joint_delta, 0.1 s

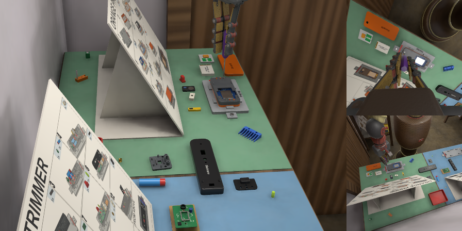R joints 55 17 33 94 0 37 108, 339 -444 915, -1 1 -100, -28 96 1, 14. Torso joints 243. Base. Camera 839 571 1418, -29 -80 -53, -94 33 2

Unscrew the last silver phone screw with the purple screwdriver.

R500497503504497492388491 B500500500
